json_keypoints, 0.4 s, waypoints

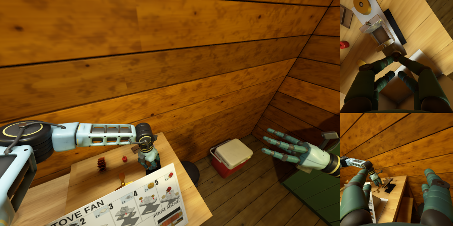R 438 -328 370, 60 80 -7, 73 -58 -37, 112, tips 19 -66 131, 19 66 131, -19 66 131, -19 -66 131. L 445 126 139, 0 0 -100, -30 -95 0, 8, tips 18 12 132, 19 -13 132, -19 -11 131, -19 11 131. Base. Camera 139 5 712, 78 5 -62, 7 -100 0
{"right": {"points": [366.4, -423.9, 378.6, 389.8, -289.9, 394.4, 485.9, -365.8, 345.9], "thumb": [18.6, -65.8, 131.2], "index": [18.6, 65.7, 131.2], "middle": [-18.6, 65.7, 131.2], "ring": [-18.6, -65.7, 131.2]}, "left": {"points": [445.3, 126.8, 258.7, 440.9, 112.7, 138.8, 449.3, 139.8, 138.7], "thumb": [18.0, 11.8, 131.5], "index": [18.6, -12.8, 131.7], "middle": [-18.6, -10.9, 131.1], "ring": [-18.6, 10.9, 131.2]}, "base": [0.0, 0.0, 0.000]}

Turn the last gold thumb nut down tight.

{"right": {"points": [366.5, -424.6, 377.9, 389.9, -290.7, 393.7, 486.1, -366.6, 345.3]}, "left": {"points": [450.2, 108.3, 258.6, 459.2, 99.2, 138.6, 440.9, 117.2, 138.6], "thumb": [18.6, 12.5, 131.7], "index": [18.6, -11.2, 131.2], "middle": [-18.6, -11.2, 130.7], "ring": [-18.6, 11.1, 130.8]}, "base": [0.1, 0.0, 0.000]}
